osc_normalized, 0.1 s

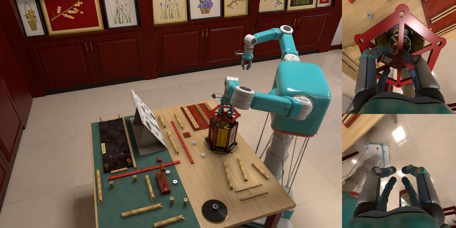R 317 -400 333, 0 0 -100, -67 -74 0, 21, tips 0 -17 123, 17 0 123, 0 17 123, -17 0 123. L 401 121 259, 6 0 -100, 77 -63 5, 44, tips 0 18 128, 34 0 123, 0 -39 123, -44 0 123. Base. Camera 346 1419 1178, 24 -77 -59, -96 -29 -2

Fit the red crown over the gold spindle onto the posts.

[0.000, 0.000, 0.000, 0.000, 0.000, 0.000, 0.66, 0.000, 0.000, 0.000, 0.000, 0.000, 0.000, 0.000, 0.000, 0.000, 0.000, 0.000, 0.000, 0.000, 0.000, -0.031, 0.000, 0.000, 0.000, 0.54, 0.000, 0.000, 0.000, 0.000, 0.000, 0.000, 0.000, 0.000, 0.000, 0.000, 0.000, 0.000, 0.000, 0.000, 0.000]
